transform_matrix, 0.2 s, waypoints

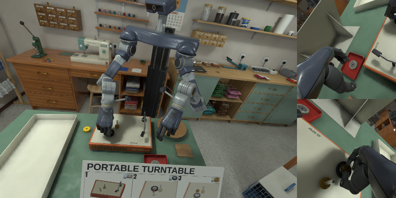R 596 -33 63, 0 0 -100, 90 43 0, 8, tips 17 30 106, 19 62 107, 7 44 70, -10 40 62, -21 39 56. L 541 238 152, 0 0 -100, -98 20 0, 60, tips 15 -9 124, 24 -84 125, 6 -85 125, -10 -40 66, -22 -39 60. Base. Camera 1001 256 634, -80 -21 -56, -35 93 14
right matrix: -0.426 0.905 0.000 0.596 0.905 0.426 0.001 -0.033 0.001 0.001 -1.000 0.063; gripper: 0.008; thumb: 0.017 0.030 0.106; index: 0.019 0.062 0.107; middle: 0.007 0.044 0.070; ring: -0.010 0.040 0.062; little: -0.021 0.039 0.056
left matrix: -0.203 -0.979 -0.003 0.541 -0.979 0.203 0.001 0.238 -0.001 0.004 -1.000 0.152; gripper: 0.060; thumb: 0.015 -0.009 0.124; index: 0.024 -0.084 0.125; middle: 0.006 -0.085 0.125; ring: -0.010 -0.040 0.066; little: -0.022 -0.039 0.060
base: 0.000 0.000 0.000

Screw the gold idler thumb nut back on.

right matrix: 0.040 0.999 0.007 0.594 0.999 -0.040 -0.004 -0.031 -0.004 0.007 -1.000 0.064; gripper: 0.000; thumb: 0.018 0.039 0.102; index: 0.020 0.051 0.102; middle: 0.007 0.044 0.067; ring: -0.010 0.040 0.059; little: -0.020 0.040 0.055
left matrix: -0.202 -0.979 -0.003 0.541 -0.979 0.202 0.001 0.238 0.000 0.003 -1.000 0.152; gripper: 0.061; middle: 0.006 -0.084 0.125; little: -0.021 -0.039 0.059
